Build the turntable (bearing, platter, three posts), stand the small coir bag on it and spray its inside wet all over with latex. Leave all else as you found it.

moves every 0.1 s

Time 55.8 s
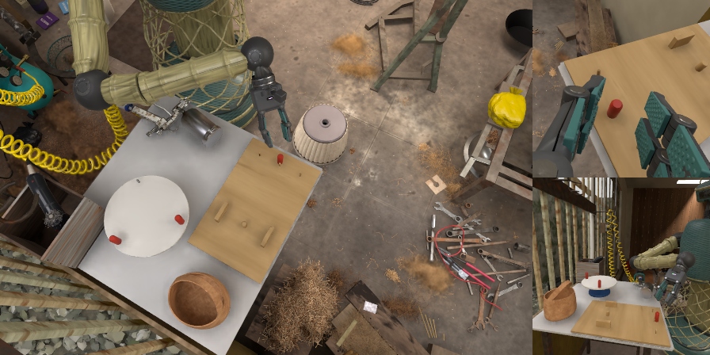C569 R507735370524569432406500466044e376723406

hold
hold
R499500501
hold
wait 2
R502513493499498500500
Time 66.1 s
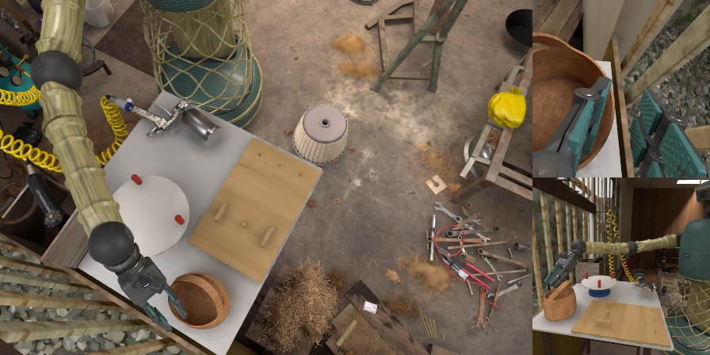C569 R443730252541570442426488434032e366693397

R503523499
R503520500
R500511502
R500502504
hold
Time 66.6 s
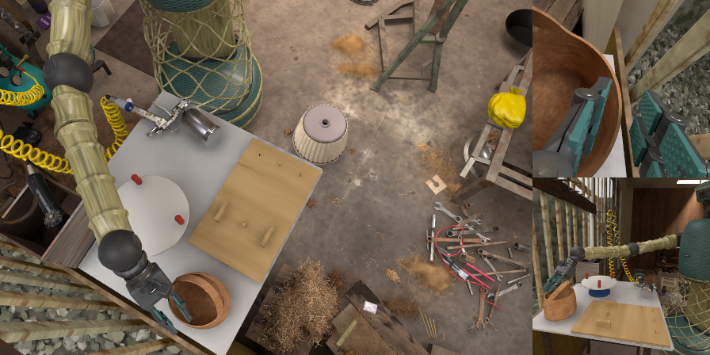C569 R445737250541570442426488434032e372696398

hold
R499498505499500500468
hold
R498497504500500500500
hold
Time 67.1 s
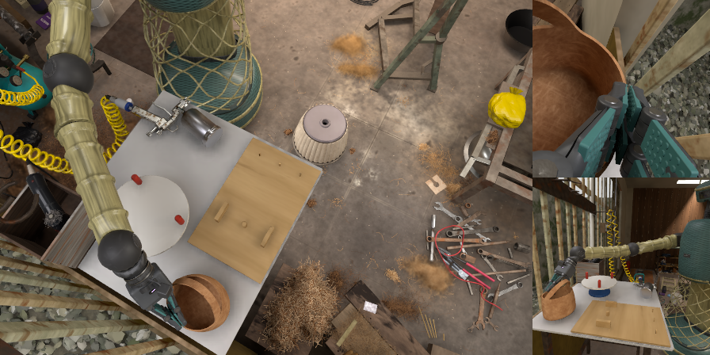C569 R445737250541570442426488434002e372695398

hold
hold
hold
hold
R499497506
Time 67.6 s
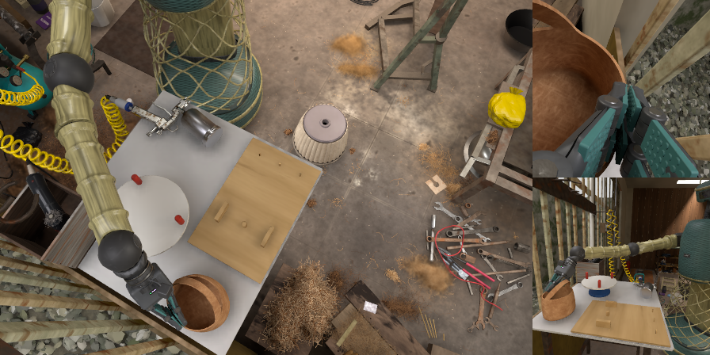C569 R445737250541570442426488434002e373695398

hold
hold
hold
hold
R499482505
R498466506
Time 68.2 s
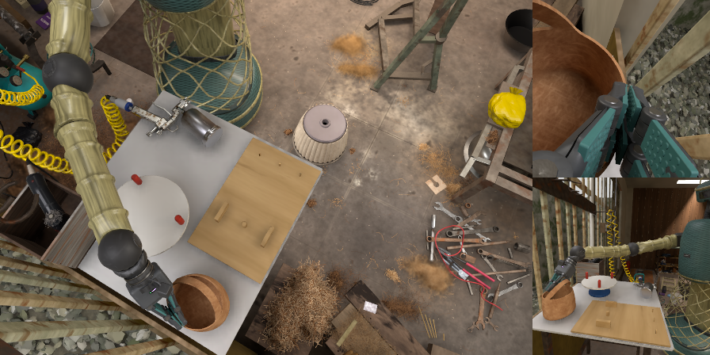C569 R445735250541570442426488434002e371695398

R494458511500503500500
R490460517500506500500e490493499
R483466523500507500500
R479472530500506500500
R476475535500505500500
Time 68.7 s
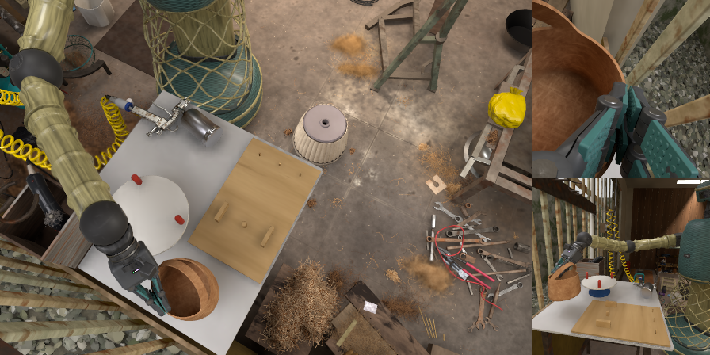C569 R437715261534570437420487442002e345691399

R475477537500505500500
R475480538501505500500
R475482538501504500500e468503509
R475484538501504500500e470507511
R474486539501505500500
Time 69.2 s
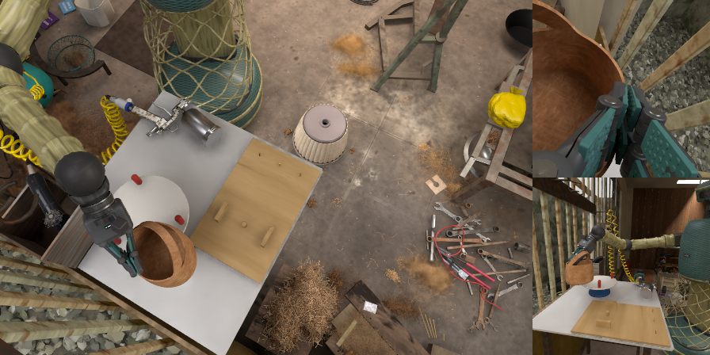C569 R425705279529569434415487448002e325692404

R474486540501505500500
R473488541501505500500
R472491541501505500500e472505514
R473494540501506500500e475508514
R474504537501508500500
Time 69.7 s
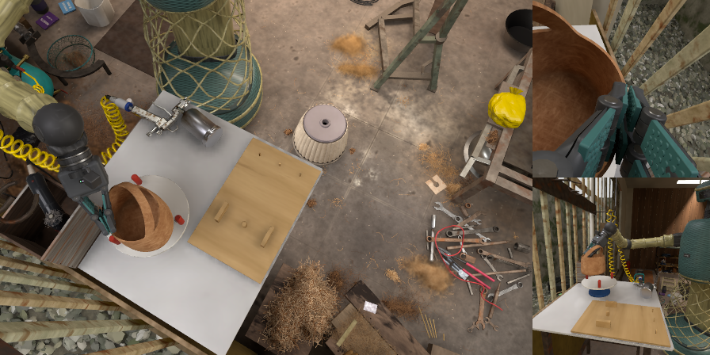C569 R410699301523570432411487457002e304692413

R477512534501509500500
R486511522500506500500
hold
hold
R501501501
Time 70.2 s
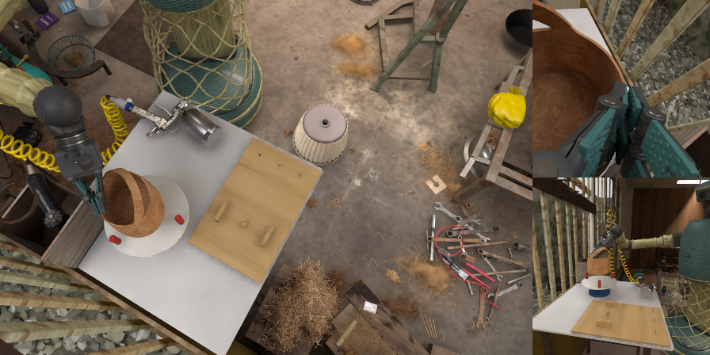C569 R403702310517570430407487464002e297694418

hold
hold
hold
hold
R501511501
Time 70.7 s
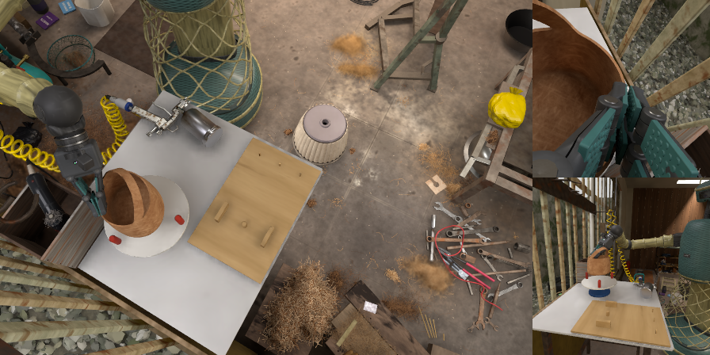C569 R403703310517570430407487465002e297694418

R501523501
R500529500e508520499
R500527501
R500521502
R500513502500501500500
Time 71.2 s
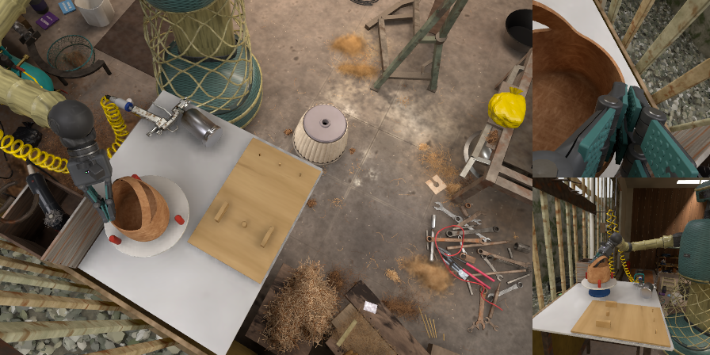C569 R403716310517570430407487465002e296700420

R500506501
R501502501
hold
hold
R500500501500500500528
hold
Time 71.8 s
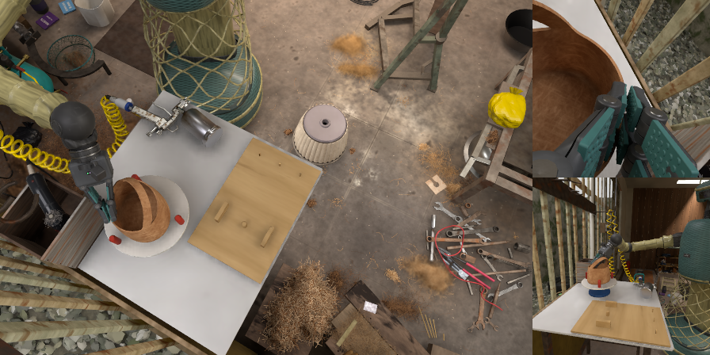C569 R403717310517570431407487465009e296701420

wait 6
R501500501
hold
R501500501
R501500501
hold
R501498502
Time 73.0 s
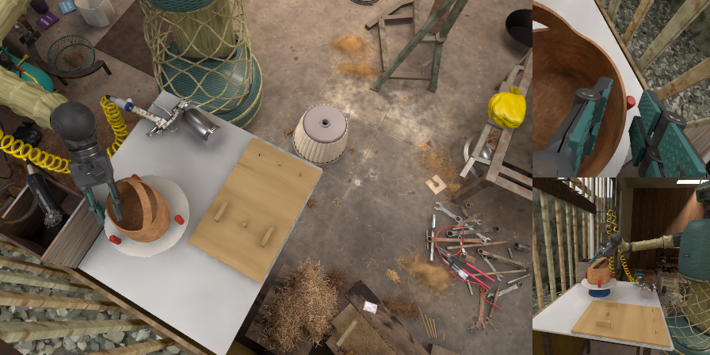C569 R403717309517570431407487465030e296701420

R500486504
R499472506
R500463504500501499500e507489493
R503462498499502497540e514491489
R508466484499503496540e521491485
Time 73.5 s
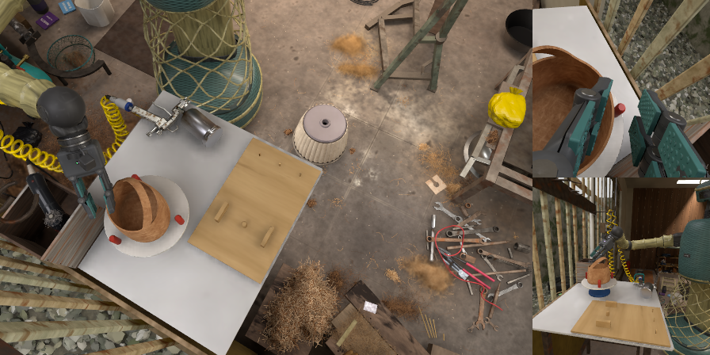C569 R403703310517569430406489467032e297695419

R512470473499503496540e530491480
R515475467499504496531e535493479
R516477465498504495500e537493479
R515477466497505494500e538495480
R513477470497505494500
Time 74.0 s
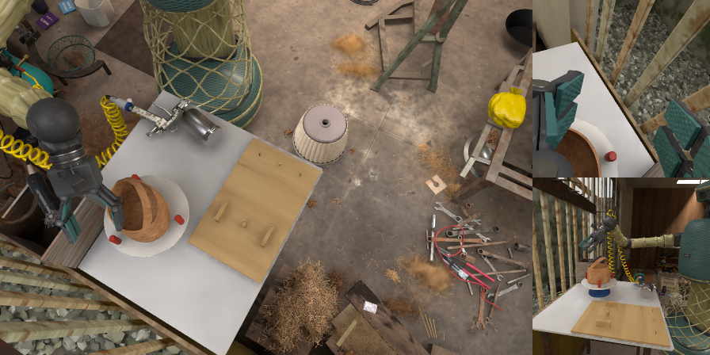C569 R411687291518566427403498475082e314688408

R508485482498504496500
hold
hold
hold
R501500501
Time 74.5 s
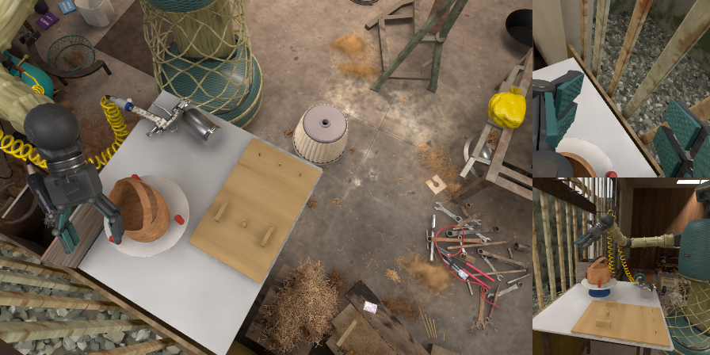C569 R412685288518565426403500477082e315687407

B493500500
B480500500
B466500500
B454500500
B445500500
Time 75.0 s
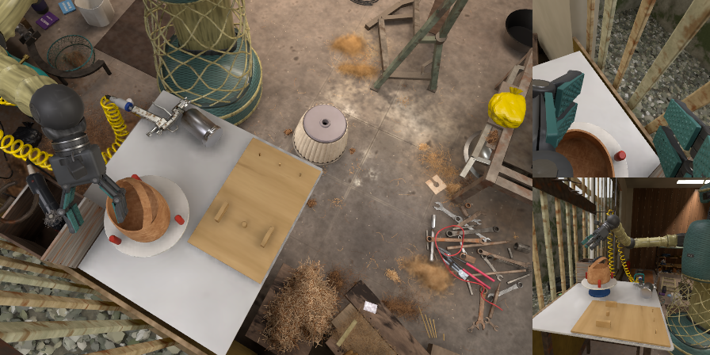C569 R413685301518565426403500477082e315687421

B440500499
R499500501 B439500500
B442500500
B448500501
B459500501
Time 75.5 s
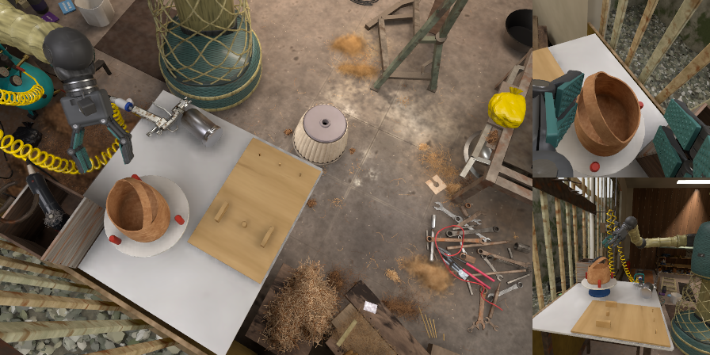C569 R412684333518564426403500477082e314687452

B471500501
B484500500
hold
hold
hold
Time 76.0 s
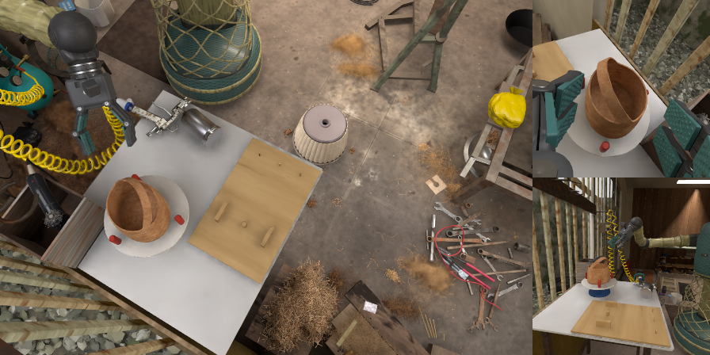C569 R412685340518565426403500477082e314687460

hold
hold
hold
R500502504500499500500
R498507516503493503500
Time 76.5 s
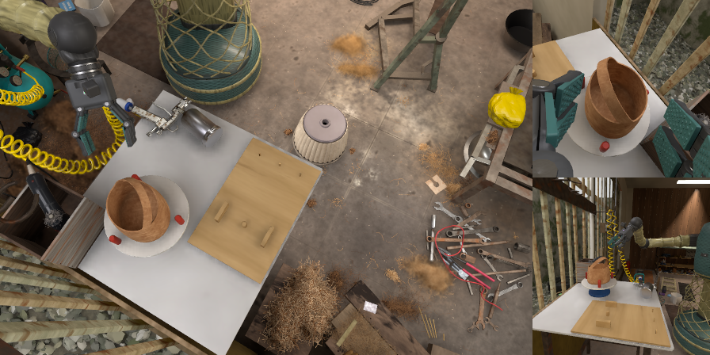C569 R412685341518565426403500476082e314687460

R495514530507488505500
R494522540509485506500
R495528545509485506500e484514510
R496532546508486506500e484517511
R497534546508486506500e485517511
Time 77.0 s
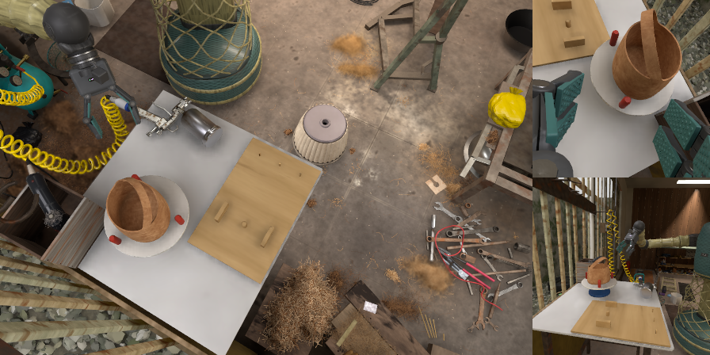C569 R409697361527576441412495453082e301691467

R496535546508487506500e486516511
R496536545508488505500e487515511
R497537544508488505500e488515511
R498538543508487505500e492516509
R498539542508487505500e494516508
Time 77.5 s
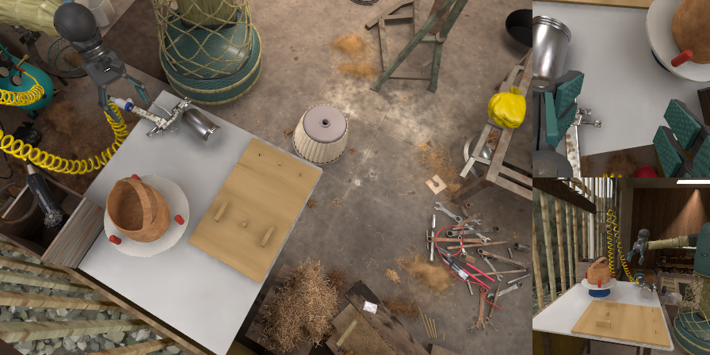C569 R407716384531585458426494433082e291697475

R497540541508487506500e494516508
R497541538508486506500e497515506
R498542535509484506500e501514503
R499538526509484507500e507512498
R499533518509485507500e512511494
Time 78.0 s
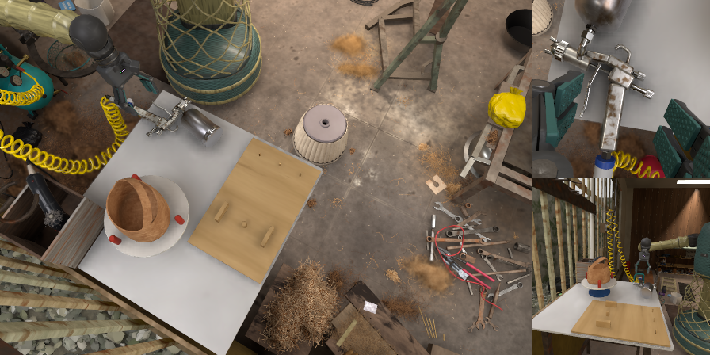C569 R406739403529594481450498414082e287704479

R500520510506491504500
hold
R500500501
hold
R501502501501500501500
